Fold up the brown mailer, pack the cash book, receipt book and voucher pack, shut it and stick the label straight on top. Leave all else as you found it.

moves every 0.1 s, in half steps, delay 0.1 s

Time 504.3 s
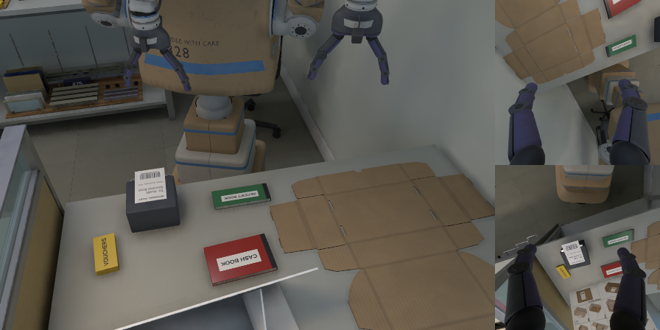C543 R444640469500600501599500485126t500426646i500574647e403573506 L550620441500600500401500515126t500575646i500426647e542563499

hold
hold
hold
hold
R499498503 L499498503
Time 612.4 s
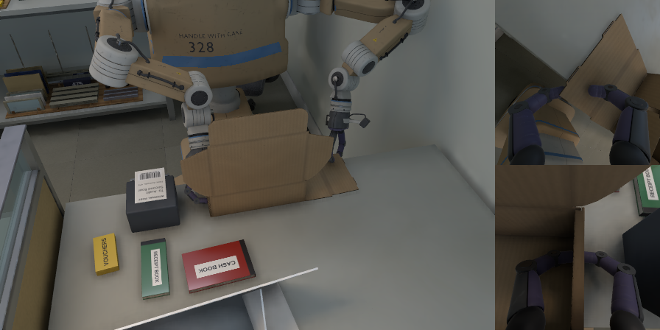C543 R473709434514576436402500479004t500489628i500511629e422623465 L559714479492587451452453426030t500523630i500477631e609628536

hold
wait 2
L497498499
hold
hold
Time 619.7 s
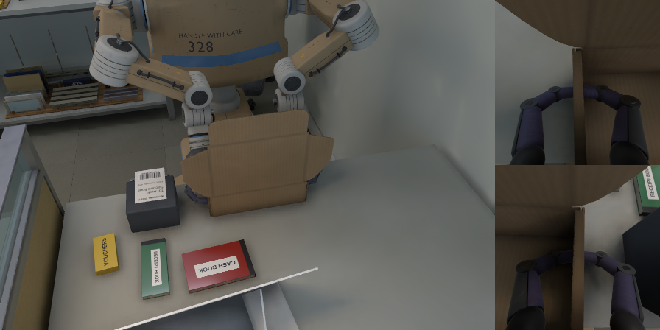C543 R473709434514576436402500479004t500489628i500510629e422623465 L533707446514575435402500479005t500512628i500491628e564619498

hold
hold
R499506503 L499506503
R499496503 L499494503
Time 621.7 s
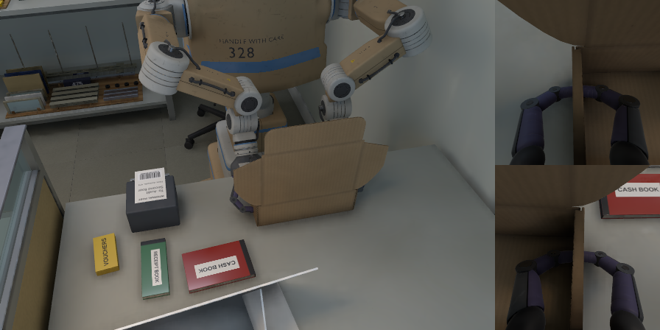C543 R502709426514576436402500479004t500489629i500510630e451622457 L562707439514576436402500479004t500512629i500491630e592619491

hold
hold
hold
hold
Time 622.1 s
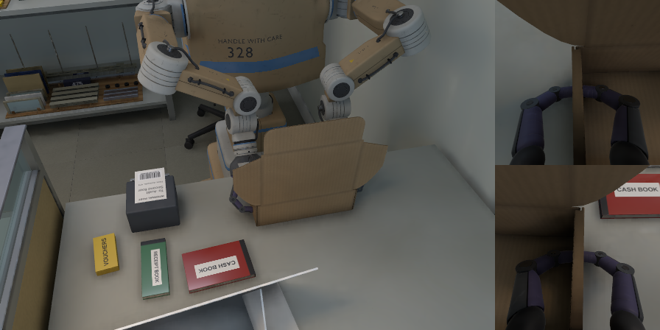C543 R501709426514576436402500479004t500489629i500510630e451622457 L562708439514575436402500478004t500512629i500491630e593619491

R499496503500500500500t500511492i500481487 L499496503t500495497i500509495
R499494503t500503499i500495498 L499494503t500499499i500502499
Rt500498500i500501500 Lt500502500i500499500
R500490504t500496500i500503500 L500490504t500503500i500496500
R496472517t500493500i500507500 L496474517t500506500i500492500
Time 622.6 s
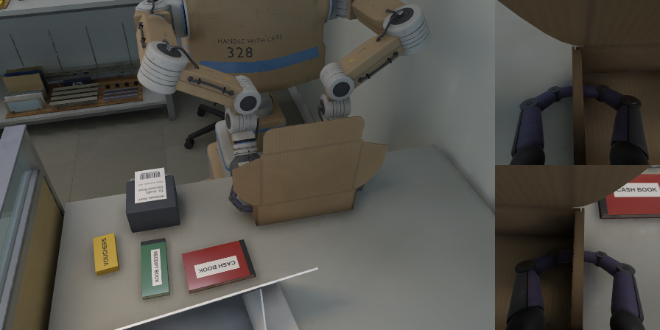C543 R501708426514576436402500479007t500487630i500511631e451622457 L562707439514575436402500479008t500514630i500490630e593619491

R493450531t500487501i500514500e511454506 L492452529t500512500i500486500
R488430544t500491501i500511500e520418518 L490434543t500509501i500490500
R480422547502502499500t500496500i500506500e518396529 L489422548t500504500e483430511
R463424537511514489500e479400524 L495412541e481410523
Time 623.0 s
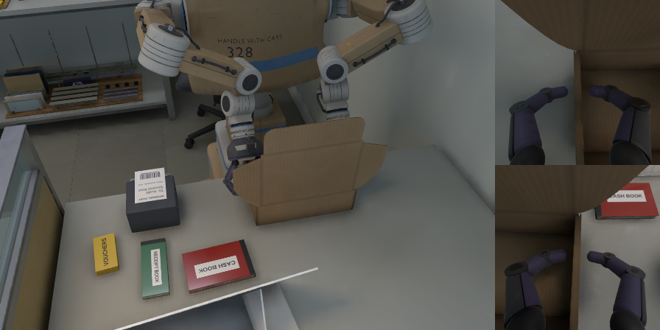C543 R500697433515575436402501478030t500476630i500522631e453612459 L560696445513575436402499479030t500524630i500478630e592612492

R446436520521528478500e424430510 L501410528t500499500e484398535
R433450499531540470500e376462497 L508406514e503408544
R420460483537548463500 L514402503503500497500
R418466475539554463500 L520398501
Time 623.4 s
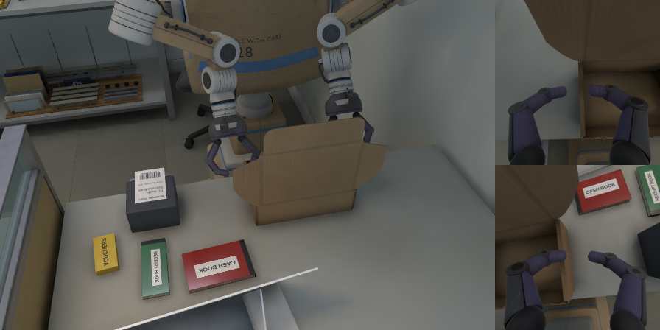C543 R488685436516582446402519501030t500476630i500523631e440596462 L562677450514575435402500479030t500524630i500477630e590592499

R421470472539556464500 L522398502
R425472466538556467500 L526400506
R430478462538558471500 L531404511500498500500e529448566
R435484453540560475500 L533408517e527448576
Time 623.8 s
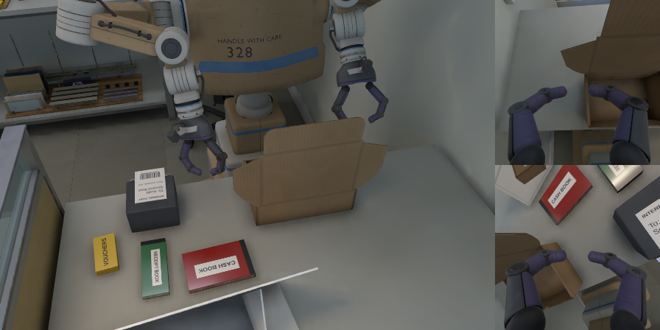C543 R471680429520591463420537547030t500476630i500523631e411598465 L567656450515576436402501479030t500524630i500477630e599580511

R439490445540562477500 L536410520e530460574
R445500434539562480500 L536424520501500502500e533480560
R450508425539560484500 L530440516
R457516422539554489500 L519468509
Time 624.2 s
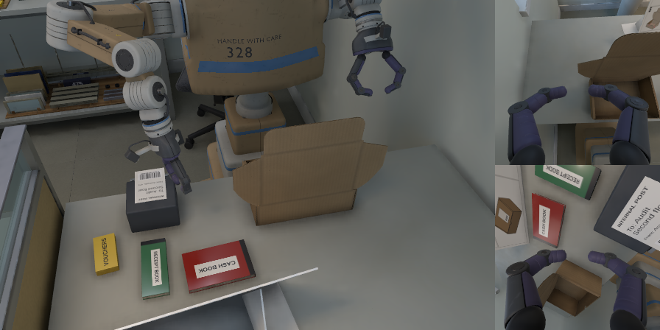C543 R459679417523596482456527586030t500476630i500523631e403602467 L574639454514576436402500479030t500524630i500477630e605571526

R461520421536552492500e596514461
R468520427530544494500e622522461 L501496502
R475516434522538495500e633548467
R488506455513524499500e603552477
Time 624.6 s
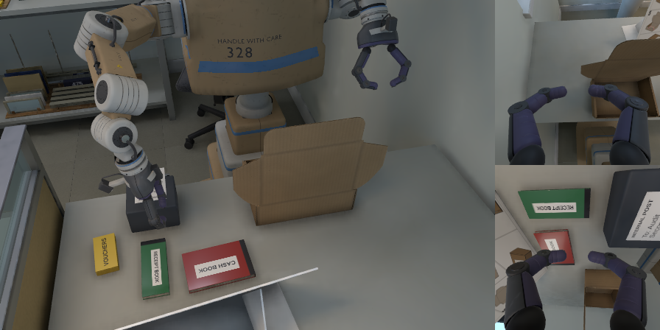C543 R451684401526597499490503599030t500476630i500523631e421606459 L575637454514576436402500478030t500524630i500477630e607570530

R498496479e555532491
hold
hold
hold
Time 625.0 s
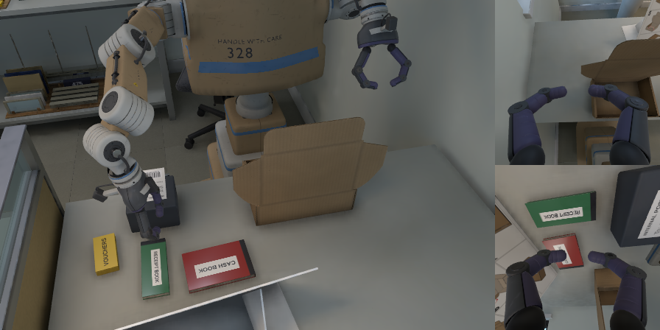C543 R450685397526597501497500600030t500476630i500523631e434612457 L575637454514576436402500478030t500524630i500477630e607570530

hold
L502498504
L504500505
R502498506
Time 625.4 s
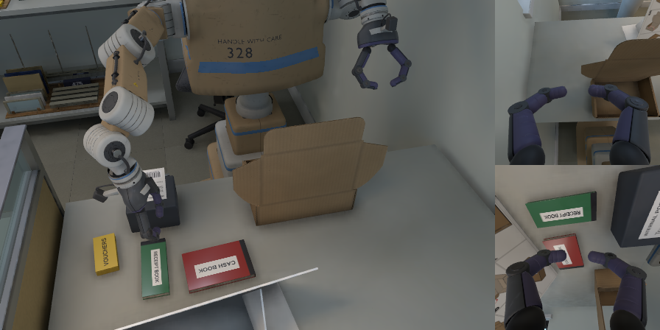C543 R450685397526597501497500600030t500476630i500523631e434612457 L575637455514576436402500478030t500524630i500477630e607571530

L503498503
hold
hold
B500500501
L499498503 B501497509
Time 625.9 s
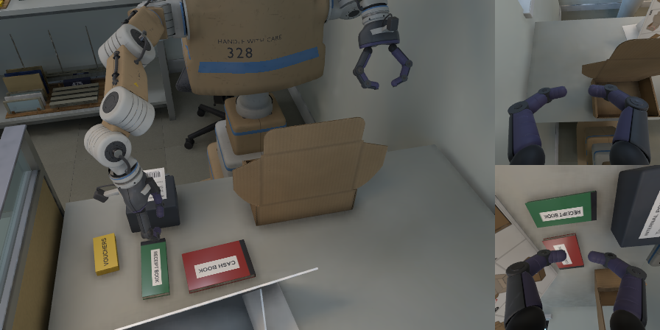C543 R450685397526597501497500600030t500476630i500523631e434612457 L576637455514576436402500478030t500524630i500477630e608571530

B502491526
B503484543
B503480555
B504478560
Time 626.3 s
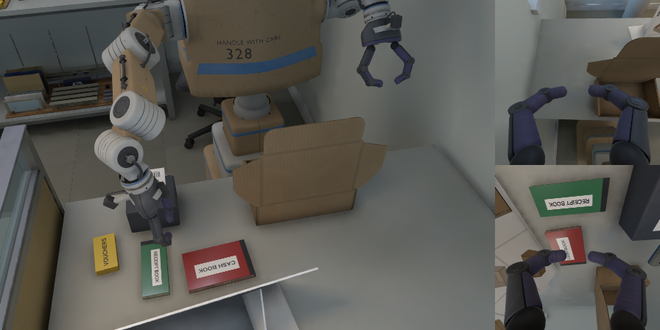C543 R458685392525597503490500600030t500476630i500523631e438613450 L580637459519576437404500472030t500524630i500477630e605571536

B504480556
B503484545
B502489530
hold
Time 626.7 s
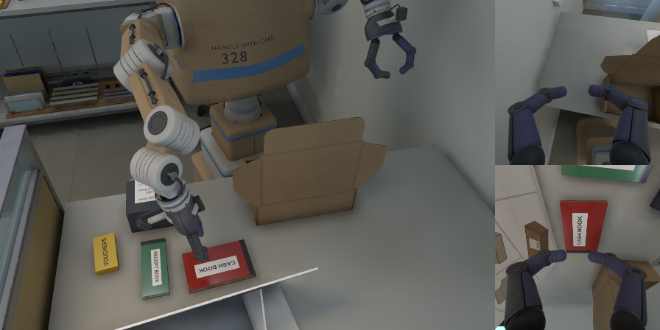C543 R478685383525597507473500596030t500476630i500523631e448613437 L586637469529576442410500456030t500524630i500477630e598571550

hold
hold
hold
hold
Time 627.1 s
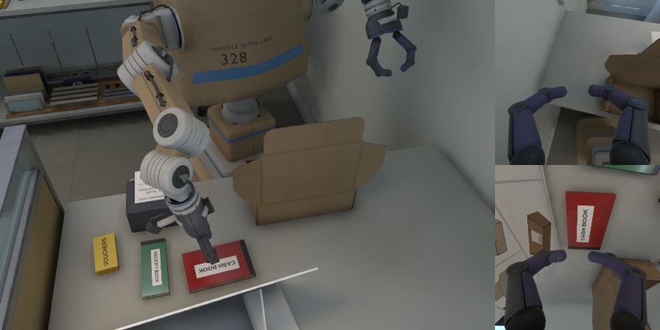C543 R479685382525597507472500596030t500476630i500523631e449612436 L586637470530576442411500455030t500524630i500477630e598571551

hold
Rt500497504i500504504
Rt500483513i500518513
Rt500466517i500536517
Rt500459511i500539511
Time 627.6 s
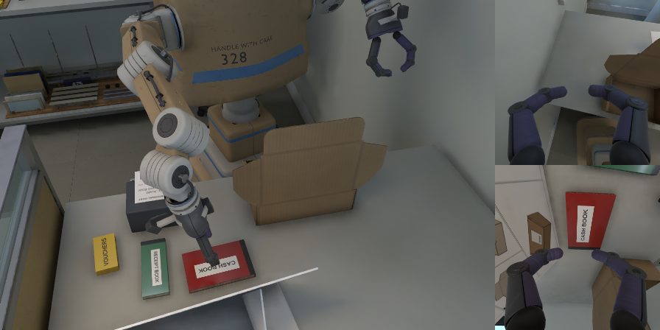C543 R479685382525597507472500596054t500464640i500535641e449612436 L586637470530576442411500455030t500524630i500477630e598571551

Rt500470503i500531503
Rt500484498i500517498
hold
hold
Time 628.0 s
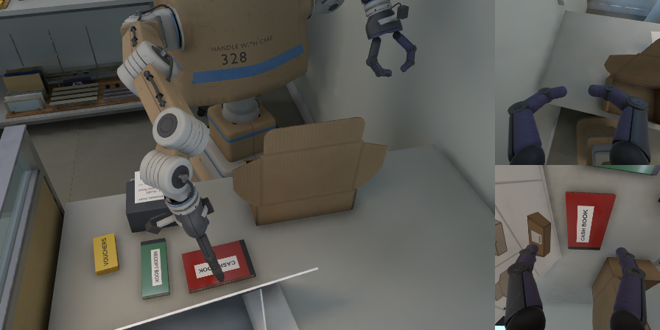C543 R479685382525597507472500596126t500427647i500572647e449612436 L586637470530576442411500455030t500524630i500477630e598571551

Ri500501500
Lt500504504i500496504
Lt500517513i500482514
Lt500531516i500464517
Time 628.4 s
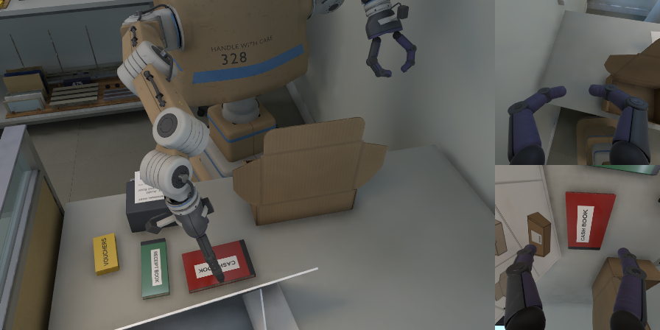C543 R479685382525597507472500596126t500426646i500574646e449612436 L586637470530576442411500455036t500526633i500474633e598571551

Lt500539511i500461511
Lt500533503i500469503
Li500483499
hold
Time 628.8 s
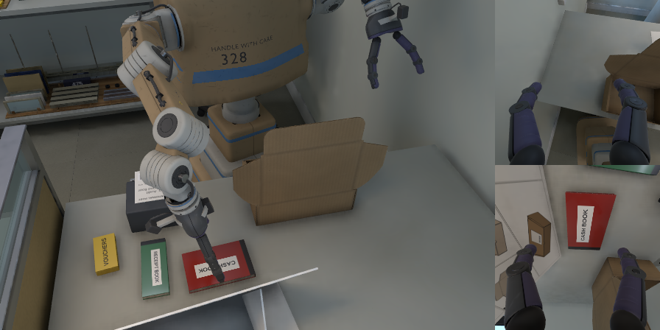C543 R479685382525597507472500596126t500426646i500574647e449612436 L586637470530576442411500455125t500571647i500429648e598571551

hold
R499518513t500503500i500496500
R498540522t500510501i500492501
R498560527t500510503i500486504
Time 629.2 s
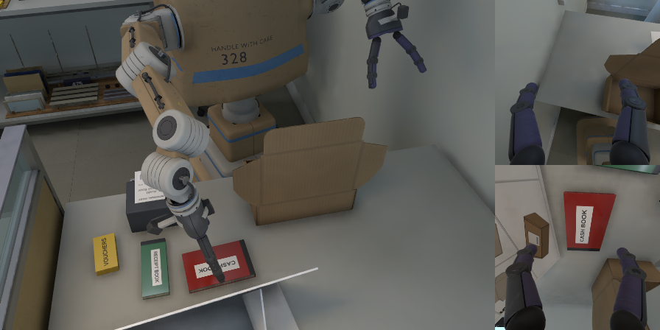C543 R479688384525597507472500596126t500428646i500571647e448613436 L586637470530576442411500455126t500575646i500426647e598571551

R499568529t500503500i500497500
R499570529t500500499i500499499
R500560522
R502548514t500502499i500499498
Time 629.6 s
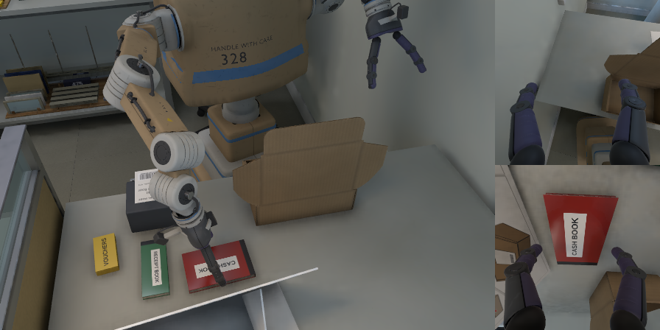C543 R479702389524597507472500596113t500434647i500564648e440618434 L586637470530576442411500455126t500575646i500426647e598571551

R501532508t500503499i500498499
R500516504t500514502i500480502
Rt500501500i500499500
hold
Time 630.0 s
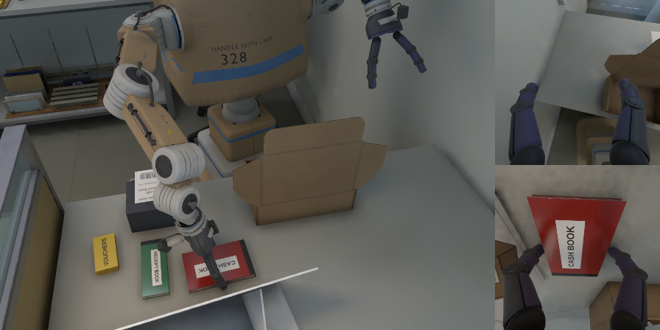C543 R479709389525597507472500596098t500442647i500557648e439623433 L586637470530576442411500455126t500575646i500426647e598571551

Rt500494499i500506499
Rt500503499i500496499
Rt500512500i500489500
R500496504t500506501i500493501
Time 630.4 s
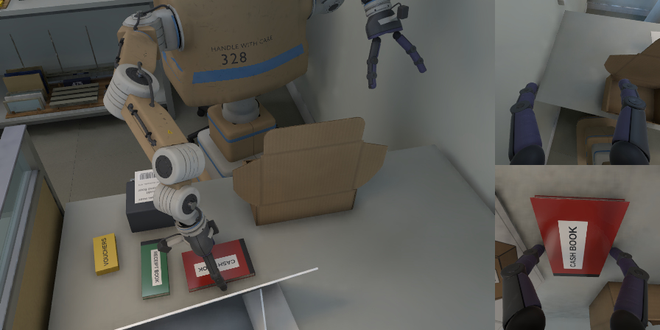C543 R479709389525597507472500596101t500440646i500558647e439623433 L586637470530576442411500455126t500575646i500426647e598571551

Rt500509501i500486501
Rt500515501i500476501
Rt500516500i500475500
Rt500517500i500474499
hold
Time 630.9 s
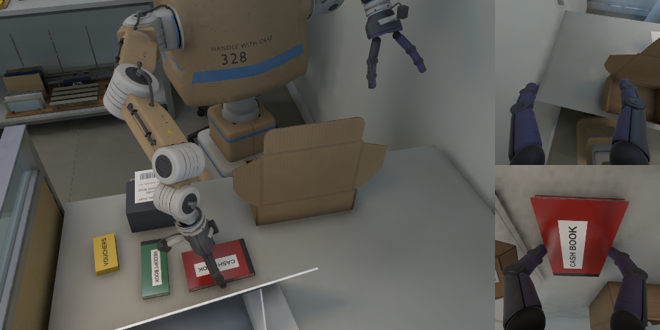C543 R479709389525597507472500596094t500444646i500555647e439623433 L586637470530576442411500455126t500575646i500426647e598571551

Rt500517500
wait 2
R500468504 Lt500488500i500512500
R497438503
R486418503 Lt500490499i500510499
R469414508 Lt500493499i500509499
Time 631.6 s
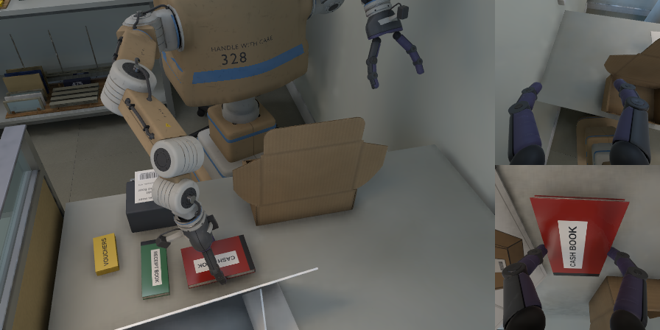C543 R479703389525597507472500596094t500445646i500555647e438619434 L586637470530576442411500455113t500565647i500436648e598571551

R445420514 Lt500494499i500510499
R426434520501500502500 Lt500494500i500511500
R418440532501502502500 Lt500494500i500512500
R419440546501502502500 Lt500493500i500512500
